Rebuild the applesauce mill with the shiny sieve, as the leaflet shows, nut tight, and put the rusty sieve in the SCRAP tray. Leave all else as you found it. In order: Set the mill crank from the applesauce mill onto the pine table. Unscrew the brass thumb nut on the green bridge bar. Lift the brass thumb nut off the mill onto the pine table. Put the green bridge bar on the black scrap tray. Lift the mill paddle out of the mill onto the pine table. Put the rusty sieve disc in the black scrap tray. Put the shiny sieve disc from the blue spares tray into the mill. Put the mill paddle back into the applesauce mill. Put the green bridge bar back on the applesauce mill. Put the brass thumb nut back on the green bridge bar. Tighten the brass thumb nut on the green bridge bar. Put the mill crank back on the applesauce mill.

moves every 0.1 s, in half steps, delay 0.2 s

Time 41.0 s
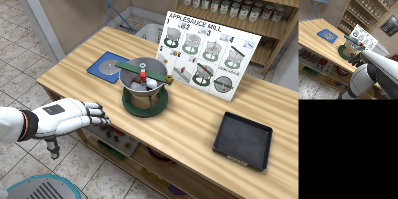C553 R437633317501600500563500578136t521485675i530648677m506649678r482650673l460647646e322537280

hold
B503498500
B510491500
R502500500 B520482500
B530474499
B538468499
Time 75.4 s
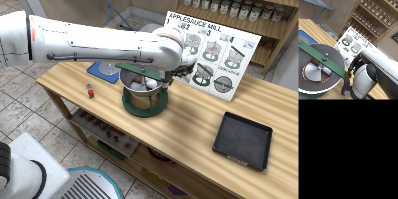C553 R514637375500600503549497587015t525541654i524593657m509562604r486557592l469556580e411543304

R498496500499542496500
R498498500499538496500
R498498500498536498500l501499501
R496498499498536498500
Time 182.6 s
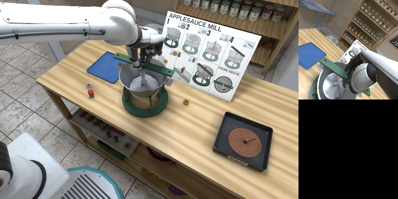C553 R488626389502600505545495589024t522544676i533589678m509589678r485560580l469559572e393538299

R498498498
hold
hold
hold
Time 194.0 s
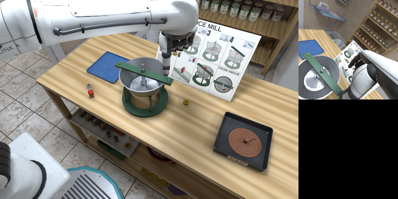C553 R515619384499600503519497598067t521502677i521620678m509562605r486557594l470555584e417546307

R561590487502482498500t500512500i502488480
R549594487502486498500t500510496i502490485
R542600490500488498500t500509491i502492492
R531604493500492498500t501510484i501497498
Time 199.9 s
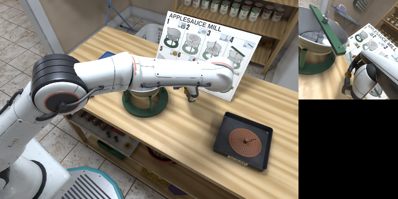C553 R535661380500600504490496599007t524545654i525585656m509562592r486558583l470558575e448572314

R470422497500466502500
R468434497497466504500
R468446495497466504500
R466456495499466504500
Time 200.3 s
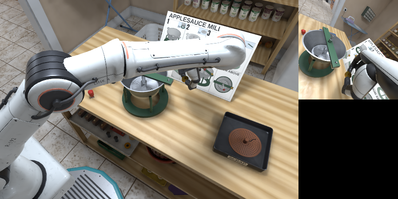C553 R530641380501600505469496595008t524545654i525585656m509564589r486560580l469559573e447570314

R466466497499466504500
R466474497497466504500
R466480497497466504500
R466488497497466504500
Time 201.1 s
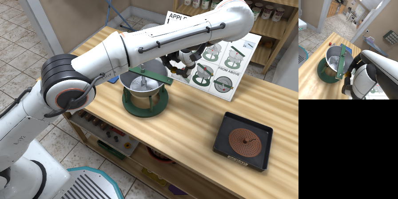C553 R517628378498600504427496568008t524545654i525585656m509564589r486560580l469559573e450577319

hold
hold
R498500500500500502500
hold
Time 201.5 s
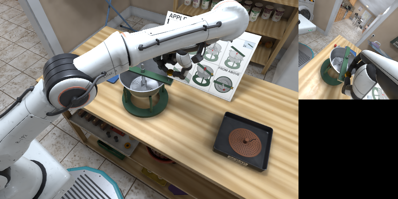C553 R514631378498600503420496560008t524545654i525585656m509564589r486560580l469559573e450578320

hold
hold
R496498497
R496502497
R496506497
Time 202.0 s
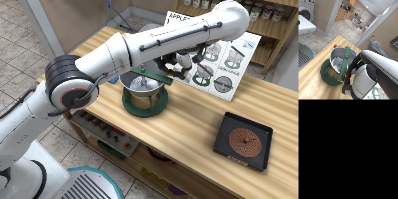C553 R514631378497600503420496560008t524545654i525585656m509564589r486560580l469559573e451579321

R494508497
R495508495
R495508495
R494506497
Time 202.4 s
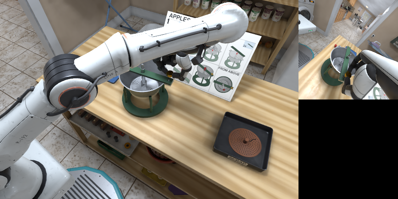C553 R513633377497600503420496560008t524545654i525585656m509564589r486560580l469559573e450577320

R496506497
R496508497
R496510497
R498510498
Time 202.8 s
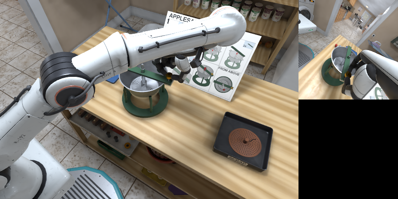C553 R513635377497600503420496560008t524545654i525585656m509564589r486560580l469559573e449576320

R498508500
R498508500
hold
R498498498
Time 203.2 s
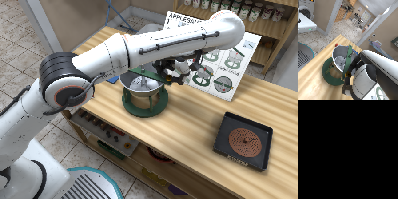C553 R513637377497600503420496560008t524545654i525585656m509564589r486560580l469559573e449576320

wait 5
R496496497
R496492497
R498498500
hold
hold
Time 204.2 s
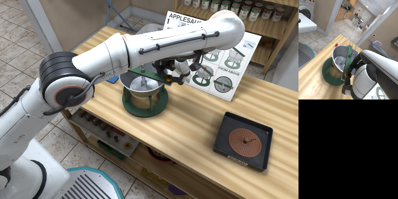C553 R513637377497600503420496560008t524545654i525585656m509564589r486560580l469559573e449576320

hold
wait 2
R498498498500510500500
R498498498500522500500
R498498498500542498500
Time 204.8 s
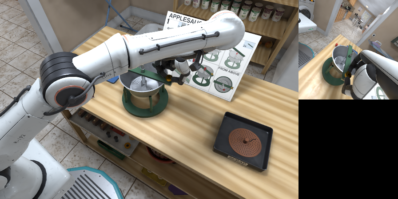C553 R513637377497600503420496560008t524545654i525585656m509564589r486560580l469559573e449576320

R498498498500558498500
R498496498502570498500
R499496496502578498500
R499496496503580496500
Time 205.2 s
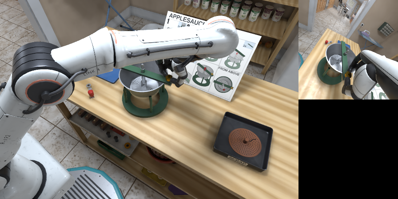C553 R513637377497600502447496585008t524545654i525584656m509564589r486560580l469559573e443566315

R496496497501580494500
R496496497501580494500
R496496497501580494500
R496496497501572496500
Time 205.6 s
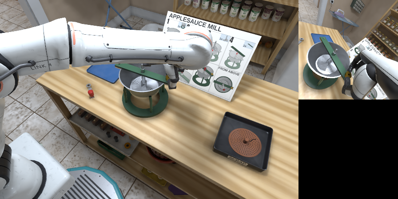C553 R514637376499600503505497600008t524544654i525584656m509564589r486560580l469559573e426551307

R494496499501564496500
R494498499501554496500
R494496499499550496500
R496496499499544496500
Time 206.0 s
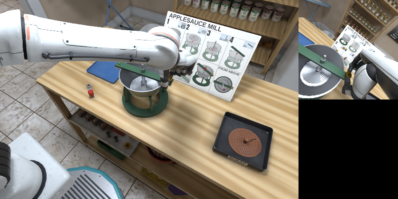C553 R514637375500600504554497584008t523545654i525585656m509564589r486560580l469559573e411543304

R496496499499538496500
R494496499498536498500
R496498501498536498500
R496498501498536498500
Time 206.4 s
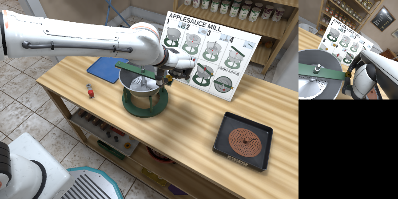C553 R514637375502600503578496562008t524545654i525585656m509564589r486560580l469559573e404541303

R494496501498536498500t504513495i503487493r499501499
R496496501498536498500
R496496501498538500500
R495498503498544500500
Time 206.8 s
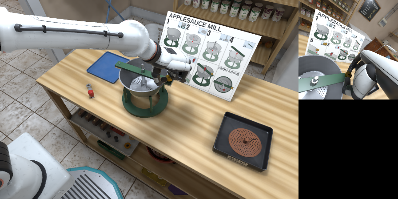C553 R514637375503600502592496539008t524545654i526585656m509564589r486561580l469559573e401540303

R495498503498552498500
R495496503498556498500
R495496503496566497500
R495496503496576499500
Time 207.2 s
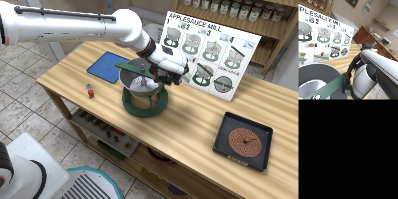C553 R513637374503600502600497504008t524545654i526585656m509564589r485561579l469559572e401540306

R495496505498582500500
R495496505498582500500
R497496506496580499500
R497496506496582501500
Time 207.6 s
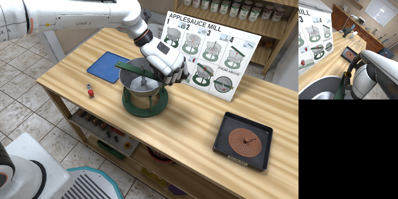C553 R512637374504600500586497450008t524545654i526585656m509564589r485561579l469559572e407544316

R497496506498580502500
R499496506498578502500
R499496506498572502500
R499496504498564502500
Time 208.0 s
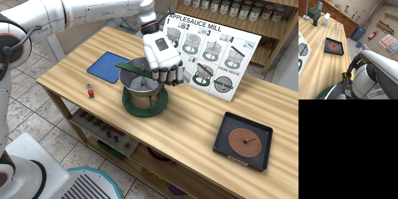C553 R512637375502600497542497409008t524545654i526585656m509564589r485561579l469559572e419555330

R499496504500554502500
R499498504500536502500
R500498502500516500500
hold
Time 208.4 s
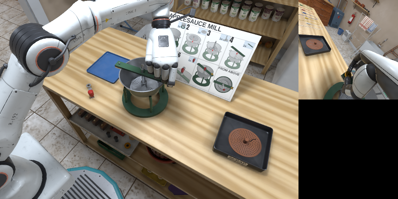C553 R512637375500600496498496400008t524546654i526586657m509564589r485561579l469559572e431570339

hold
R498498498500500500500
hold
R500498500
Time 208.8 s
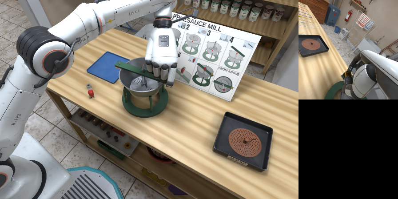C553 R511637375500600496494496400008t524546654i526586657m509564589r485561579l469559572e433573341

hold
Rt503511496
R500498500500496500500t502505498i501493497l500501500
R500496500500492502500t500499500i500499500l500500501
R500494500500490502500i500501500l500499500
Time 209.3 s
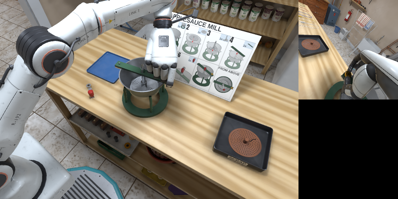C553 R511638375501600496494496400008t525546654i526586656m509564589r485561579l469559572e433573340

R500496500500488500500t500498500i500501500l501499500
R500496498500472500500t500498500i500501499l501500500
R498494498500452500500t500497500i500502499
R498494498500442500500t500497500i500503499
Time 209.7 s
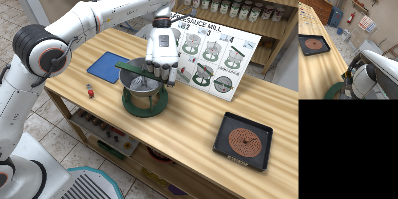C553 R512637375500600496501496400011t525544654i526588657m509564589r485561579l468559573e431571340

R498494498500432498500t500499500r501500500l500501500
R498496498502422498500i500502500m500499502r501499502l500499501
R498494498502418498500i499501500m500499508r501498506l501497504
R499496496502416498500m500499508r500498505l502496506
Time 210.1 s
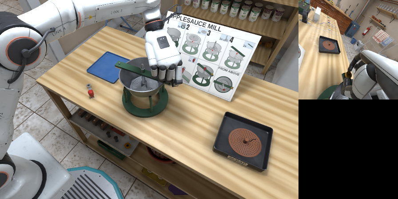C553 R512637375500600496536496407015t525541654i526591656m509564589r485561579l469559573e421558333

R498496498502414498500m500500509r499498509l501498507
R500496498502414498500m500500508
R500496498502416498500m500499507r500499506
R501496496504422499500r500500503l501500502
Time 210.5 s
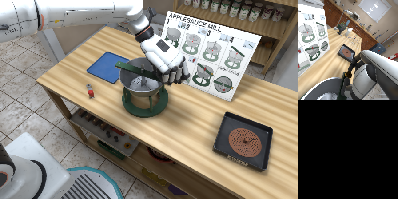C553 R512637375502600497588497452015t525541654i525592656m509562598r486558586l469555579e408546318

R499496496504430499500r500500503l501500502
R499496496504444499500l501500503
R500496498502456498500
R502496498502462498500
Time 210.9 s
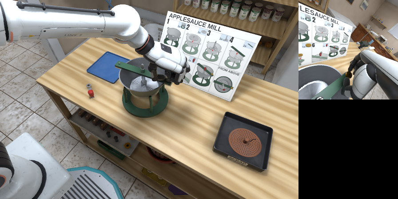C553 R513637375503600499600497509014t525541654i525592656m509561605r486557593l470556582e401541307

R502496498504460501500
R501496496504462501500
R501498496502462500500
R500498498502464500500
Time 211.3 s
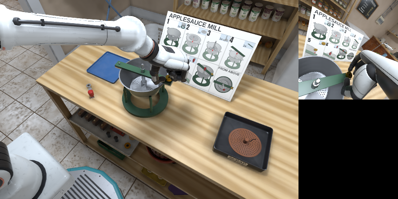C553 R513637375503600501591497541014t525541654i525592656m509561605r486557594l470556584e401540304

R500498500502464500500
R500496500502462500500
R500498500502458500500
R500500498502456502500
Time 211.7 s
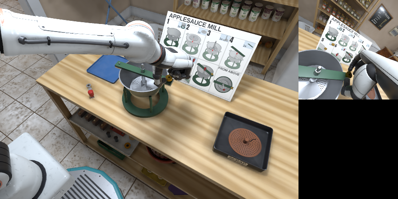C553 R513637375503600502577496564014t525541654i525592656m509561605r486557594l470556584e403540303

R500498500502452502500
R500498500504448503500
R502498500502436502500
R502498500502426502500
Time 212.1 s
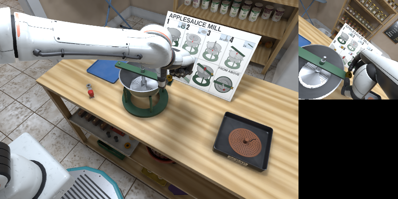C553 R513637375503600502552497586014t525541654i525592656m509561605r486557594l470556584e409542303

R500500502502420502500
R498500502502414502500
R498502502501414504500
R498502500499418506500
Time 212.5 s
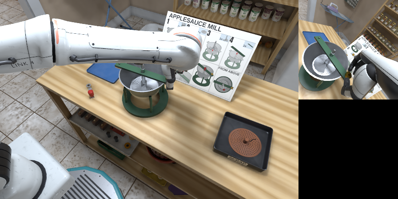C553 R513637376502600504501496600014t525541654i525592656m509561605r486557594l470556584e423549306

R498502500497424506500t499499500
R498502502497430504500
R496502501497438504500
R496500501497460504500
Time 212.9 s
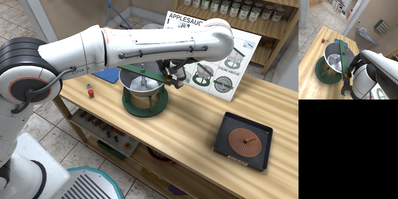C553 R513637376500600504448496585014t525541654i525592656m509561605r486557594l470556584e441564314

hold
hold
hold
R498500500500500502500
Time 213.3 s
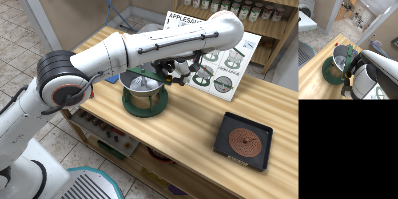C553 R513637377498600503420497560015t524541654i525592656m509561605r486557594l470556584e448575319

hold
R498498500500502500500t500505500i500496500
R496498497500506500500
R496498497500508500500i500496500
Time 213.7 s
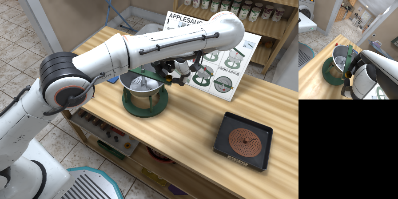C553 R513638377497600503420496560015t524541654i525592656m509561605r486557594l470556584e449576320

R498498500500508500500t500498500i500496500
R498496500500510500500i500496500
R498498500500512500500i501495500
R498498498500516498500t501505499i501497498m500500499r500500499l500500499
